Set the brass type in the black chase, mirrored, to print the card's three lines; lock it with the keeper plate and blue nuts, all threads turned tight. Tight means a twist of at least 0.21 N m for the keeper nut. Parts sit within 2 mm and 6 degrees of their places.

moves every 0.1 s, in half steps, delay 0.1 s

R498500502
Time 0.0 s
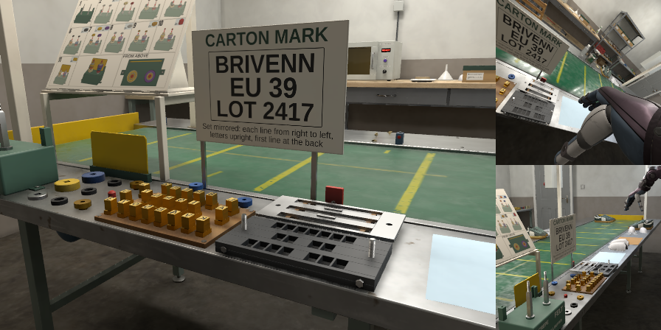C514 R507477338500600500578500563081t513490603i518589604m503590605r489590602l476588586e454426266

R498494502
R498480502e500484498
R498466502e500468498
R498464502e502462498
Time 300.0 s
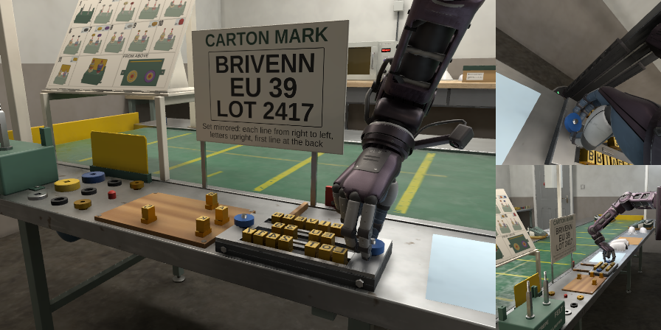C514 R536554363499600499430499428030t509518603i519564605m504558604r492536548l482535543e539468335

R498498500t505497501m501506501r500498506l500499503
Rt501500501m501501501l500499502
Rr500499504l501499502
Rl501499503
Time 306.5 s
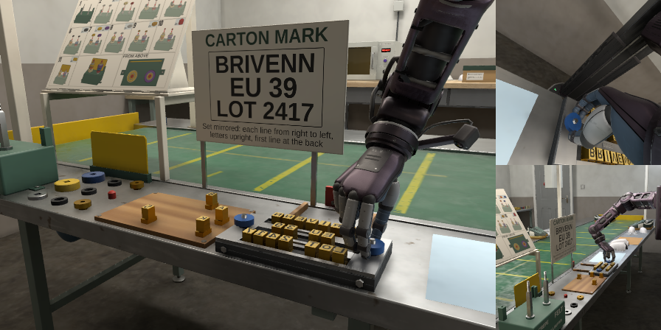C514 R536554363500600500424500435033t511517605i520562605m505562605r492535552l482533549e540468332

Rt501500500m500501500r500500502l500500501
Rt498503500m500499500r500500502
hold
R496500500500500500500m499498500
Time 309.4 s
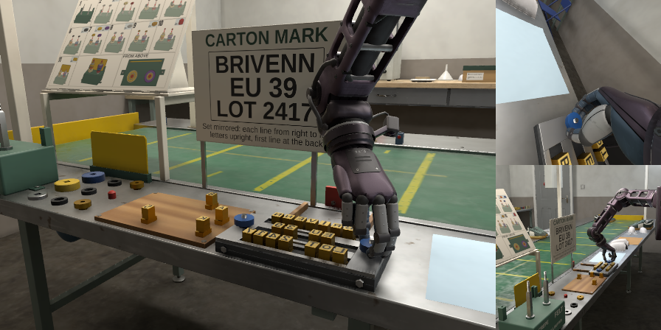C514 R536554364500600500514500401021t513523604i520558605m505556605r492534553l482533548e535462342

R498500498500514500500t503527489i498484495m499486494r500500498l501500498
R498500498500522500500m500487495r500500498
R498500498500526500500r500500498l500500498
R498500498500526500500
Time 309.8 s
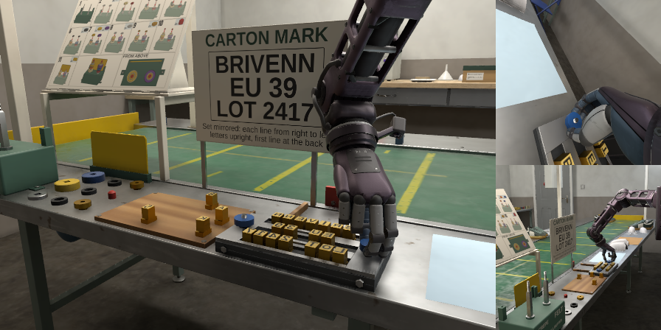C514 R536554364500600500501500400020t511523604i521557605m504555604r492534551l483533546e535464342

R498500498500526500500t506528489r500500498l500500498
R498500498500526500500
R498500498500526500500
R498500498500526500500t509528488r500501498l500501499
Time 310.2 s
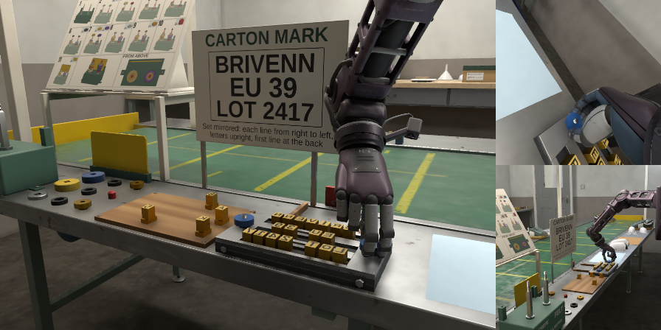C514 R536554364500600500483499401019t508524604i521555605m505555605r492534549l482533545e536465340

R496500498500526500500
R496500498500526500500
R498500498500526500500t512528488r500501499l500501499
R498500498500526500500e502500496
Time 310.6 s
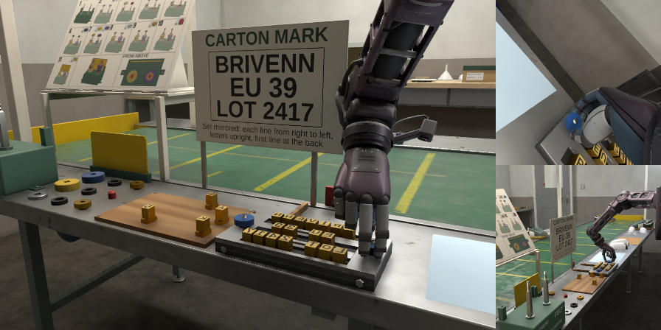C514 R536554364499600499466499406018t506524603i522555605m505555605r492535548l482534544e537466339

R498500498500526500500t515528488i496486495
R498498500500526498500
R500498498500526500500
R500500498500522500500t517528488i496483494m500490496r499501499l500501500
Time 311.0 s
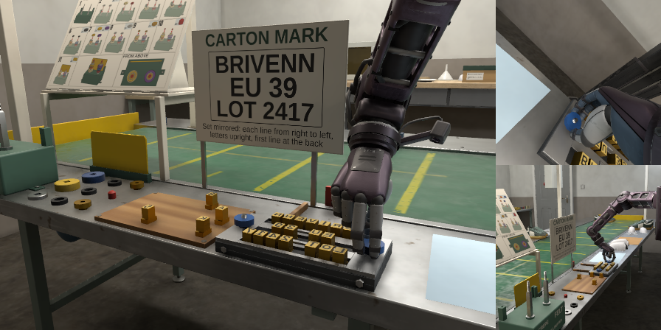C514 R535554364499600500450499414016t508525603i520557605m504550603r492535547l482535543e537467338

Rt515527488m500494498
hold
hold
R504498494500510498500
R504498494500520498500t516526488
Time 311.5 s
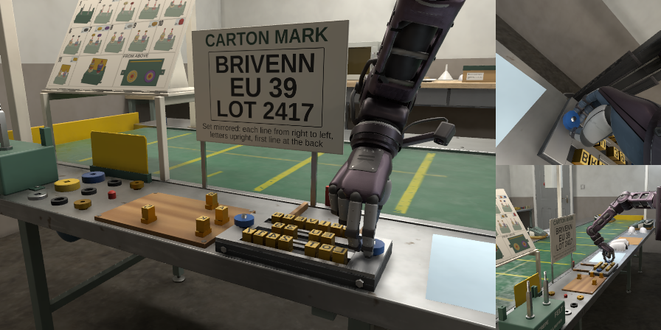C514 R535554364499600499445499416015t508526603i520556605m504550603r491536547l482536543e538467337

R506500494500528498500
R506500492500528500500
R506498492500528500500
R506498492500526498500t518526488i497482493m500496498
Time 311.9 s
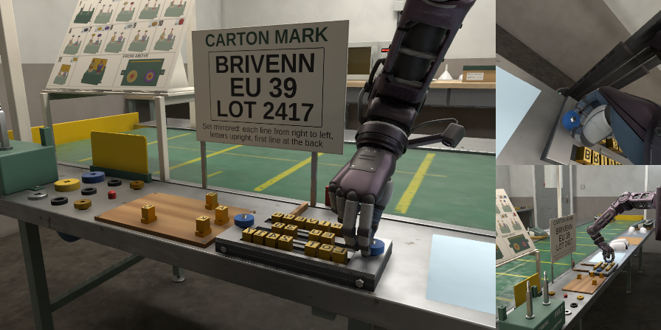C514 R535554365499600500431499427014t508526603i520556605m504549603r491536547l482536543e539468335

R506498490500518498500
R506498490
Rt508526490i499483495m500492497
hold
